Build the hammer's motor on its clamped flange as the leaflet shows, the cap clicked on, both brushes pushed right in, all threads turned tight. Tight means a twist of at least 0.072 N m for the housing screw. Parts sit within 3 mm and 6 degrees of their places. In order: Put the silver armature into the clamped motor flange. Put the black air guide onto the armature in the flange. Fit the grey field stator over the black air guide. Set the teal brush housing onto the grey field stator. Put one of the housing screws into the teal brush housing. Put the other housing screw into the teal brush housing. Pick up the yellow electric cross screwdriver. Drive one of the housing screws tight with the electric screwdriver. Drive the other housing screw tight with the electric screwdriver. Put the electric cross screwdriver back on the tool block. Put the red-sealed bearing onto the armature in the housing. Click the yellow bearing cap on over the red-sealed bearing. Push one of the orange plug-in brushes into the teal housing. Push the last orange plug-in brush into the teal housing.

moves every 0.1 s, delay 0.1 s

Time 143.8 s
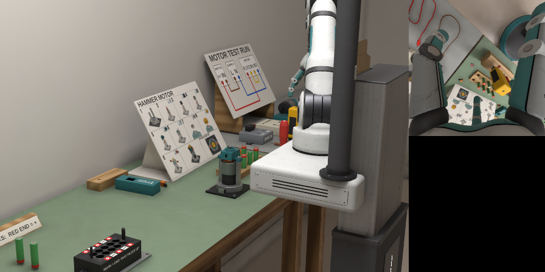C516 R601622819500600502428501430154t500415647i613464629m550568647r450569647l387463629e588532720

R486511522505500500500t500509500m494491500r506491500
R483512522505500500500t500507500m493491500r506491500
R479514520t500505500m493491500r507491500
R476518515502501500500t500505500m493491500r507491500
R475521508t500506500m493491500r507491500
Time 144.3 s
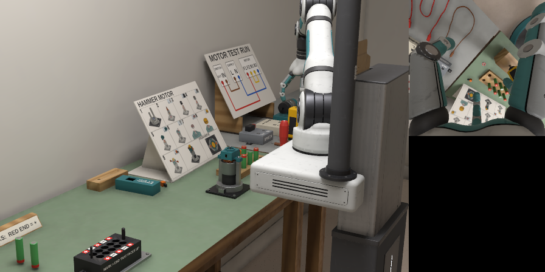C516 R592630831500600508428506431123t500427647i613464629m540555647r460555647l387463629e585538728

R475523502t500508500m493490500r507491500
R477525497500500500500t500508500m493490500r507490500
R479527493499500500500t500509500m493490500r507490500
R481528489498500501500t500509500m493490500r507490500
R483529487497500501500t500509500m493490496r507490497
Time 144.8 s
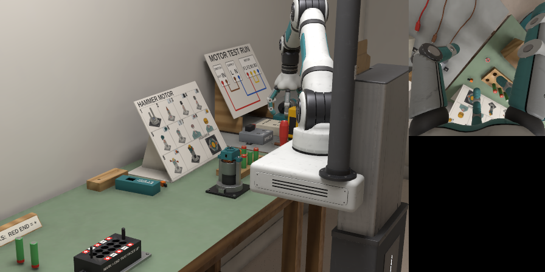C516 R579644831501600507428505431093t500439647i613464629m530541647r470542647l387463629e580542732

R486528486497500500500t500508500m493490492r507490493
R488528485497500500500t500509500m493491489r507491490
R490525486498500500500t500510500m494492490r506492489
R491521488498500500500t500511496m494492493r506492492
R492516490498500500500t500512492m494491497r506492496
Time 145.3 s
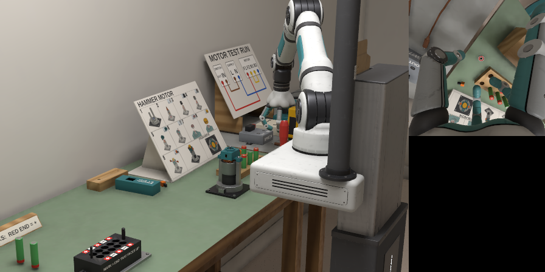C516 R572659824500600502428502431060t500453647i613464629m519527635r480527635l387463629e577545735

R494513492t500511488m494492498r506491498
R497507495t500511489m496495499r504495499
Rt500510493m497497499r503496499
Rt500509497
Rt500507499
